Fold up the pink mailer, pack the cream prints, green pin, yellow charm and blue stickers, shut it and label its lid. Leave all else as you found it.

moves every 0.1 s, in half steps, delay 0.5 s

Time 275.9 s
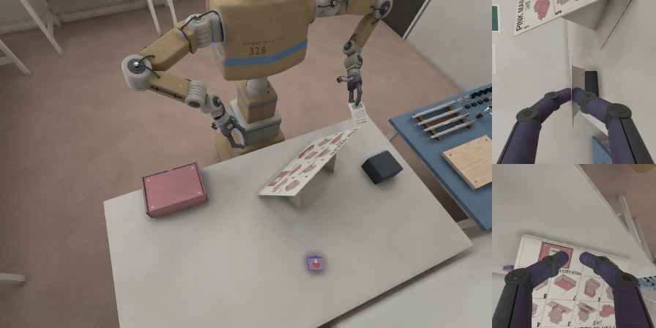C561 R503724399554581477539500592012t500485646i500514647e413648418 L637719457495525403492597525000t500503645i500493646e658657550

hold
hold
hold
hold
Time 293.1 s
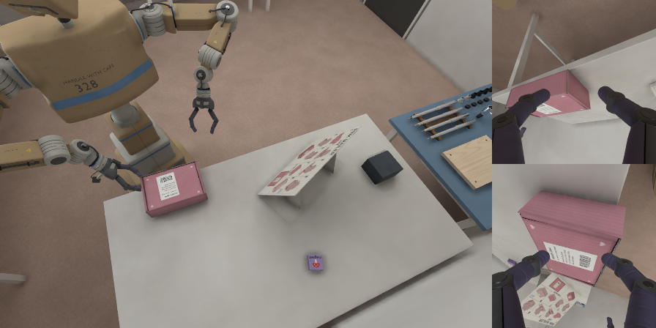C561 R396727353559580490474530592063t500461646i500541647e314650330 L458723417494581441600500491059t500538646i500462647e484649506

R443494479518522497500
R453496486516518499500
R469498491512512501500
R486500497
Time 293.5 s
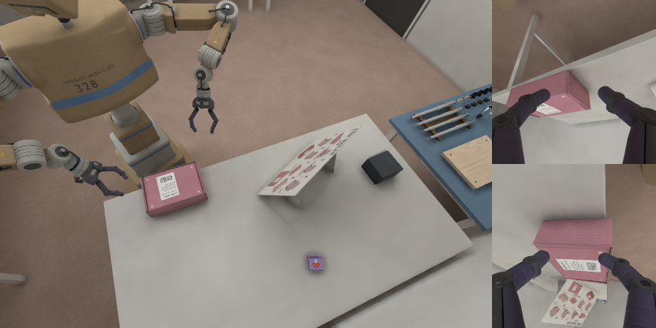C561 R381725348559581492493515599060t500461646i500538647e296650330 L458723417494581441600500491059t500538646i500462647e484649506

hold
hold
hold
hold
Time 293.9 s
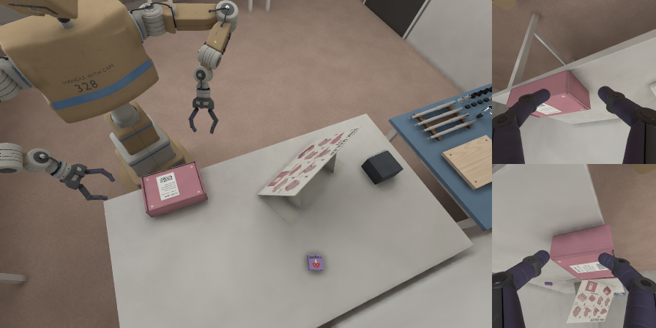C561 R370724344559581494508501600060t500461646i500538647e280649334 L458723417494581441600500491059t500538646i500462647e484649506

hold
hold
hold
hold
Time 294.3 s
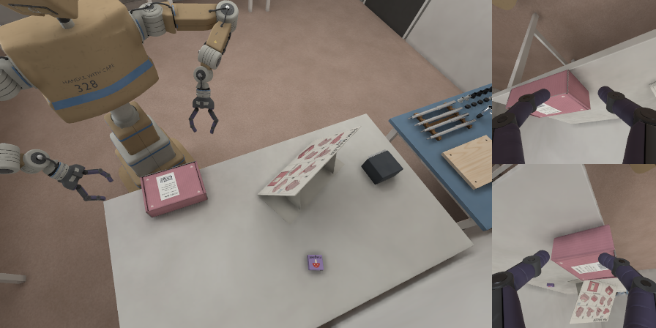C561 R369724344558581495509500600060t500461646i500538647e278649334 L458723417494581442600500491059t500538646i500462647e484649506

hold
hold
hold
hold
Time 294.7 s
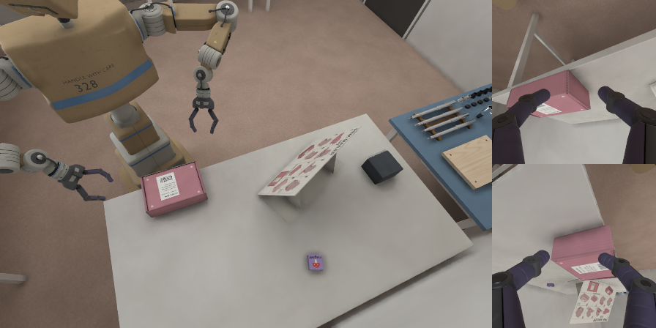C561 R369724344558581495509500600060t500461646i500538647e278649334 L458723417494581442600500491059t500538646i500462647e484649506

done
